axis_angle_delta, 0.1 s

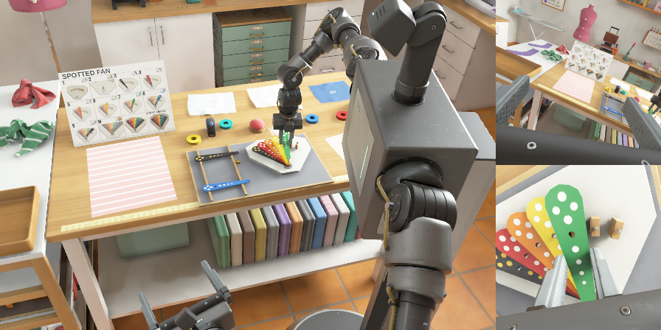R 259 -570 76, 1 -4 -100, -100 -9 0, 28. L 509 377 475, 52 -85 -9, -85 -52 9, 110. Camera 372 832 1152, 2 -76 -65, -100 -3 1

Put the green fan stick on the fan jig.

right position: 0.0 0.1 -0.3; gripper: 0.0
left position: 0.0 0.0 0.0; rotation: -0.15 0.15 0.98 0.1
